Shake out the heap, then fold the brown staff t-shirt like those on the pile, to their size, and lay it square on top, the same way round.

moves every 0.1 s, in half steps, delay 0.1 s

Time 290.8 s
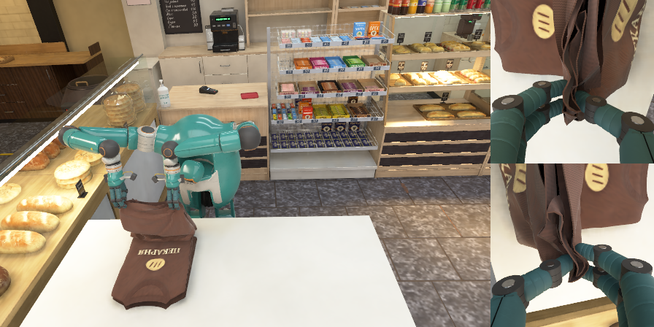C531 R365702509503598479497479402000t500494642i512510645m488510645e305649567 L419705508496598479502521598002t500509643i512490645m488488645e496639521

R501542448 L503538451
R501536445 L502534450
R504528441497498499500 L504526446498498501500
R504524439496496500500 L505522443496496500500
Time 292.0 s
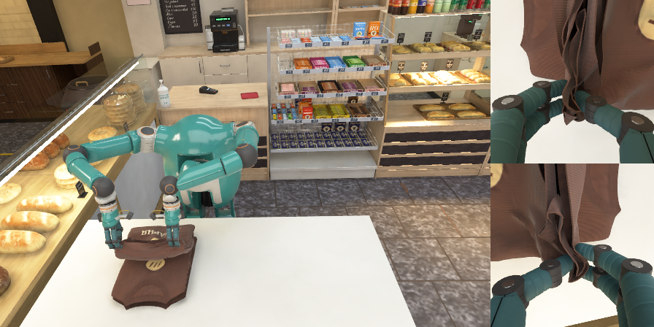C531 R367718475504597477502477403000t500494642i512510645m488510645e316660545 L421720477497597476498524597002t500509643i512490645m488488646e493653517

hold
hold
hold
hold
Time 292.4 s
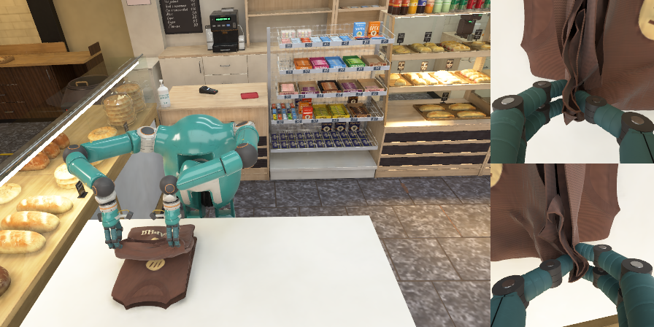C531 R367718476504597476502476403000t500494642i512510645m488510645e316660545 L421720477497597476498524597002t500509643i512490645m488488646e493653517

hold
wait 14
R500514481500498500500 L501512483500498500500
R503526463 L502526466
R503534456500498500500 L503532458
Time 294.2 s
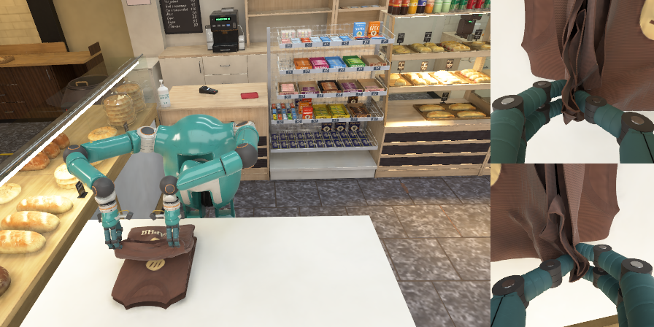C531 R367720473504597476502476403000t500494642i512510645m488510645e318661543 L421721475497597476497524597002t500509643i512490645m488488646e491655516

R502532454 L502528457
R502532457 L503528458500498500500
R502530461498498501500 L503528463
R501518476 L502518477
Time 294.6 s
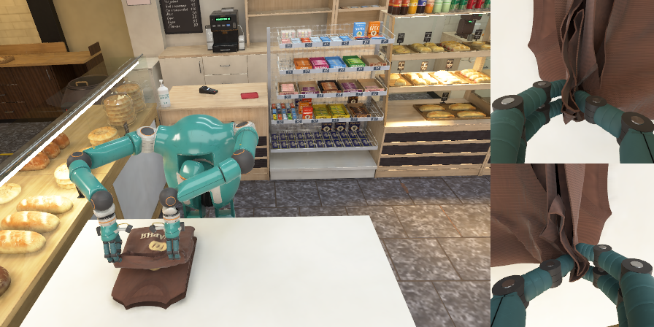C531 R368727464504597477503476403000t500494642i512510645m488510645e323666537 L421728466497597476496523597002t500509643i512490645m488488646e487661515

R499506491 L502506492
L502498499497500499500
hold
hold
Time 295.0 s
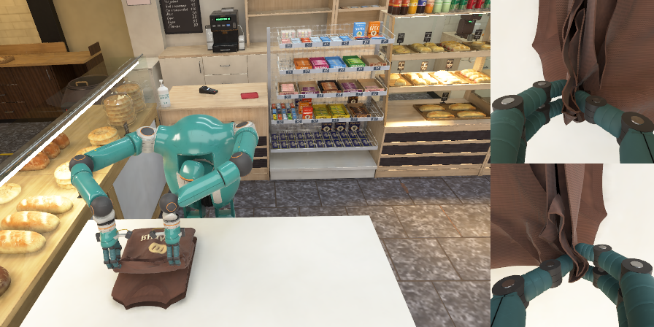C531 R368728461504597476504476403000t500494642i512510645m488510645e323667537 L422729464497597476496524597002t500509643i512490645m488488646e487661515

hold
hold
hold
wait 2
R501514490507500500500 L502512492507500500500
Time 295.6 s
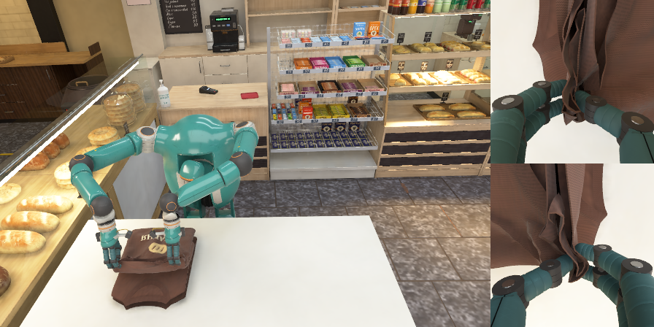C531 R368728461504597476504476403000t500494642i512510645m488510645e323667537 L422729464497597475496524597002t500509643i512490645m488488646e487661515

R500526481514498501500 L502524485514498501500
R501534478517498501500 L502532480517498501500
R498532478515500502500 L504530479516500499500
R499530479514498501500 L503528482514500501500
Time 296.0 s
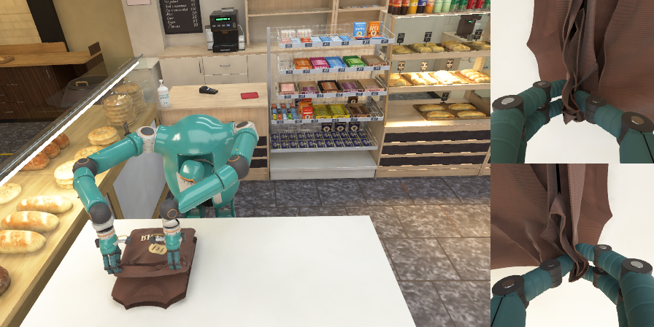C531 R368734458504599486505486401000t500494642i512510645m488510645e331671531 L422734460497599486495514599003t500509643i512490645m488488646e481668515

R497530480514498501500 L504530483514500501500
R499526484513500502500 L504526483512500500500
R499520487510500501500t500519489 L502520487509498499500
R498514489508498502500 L502514487509498499500e424526528
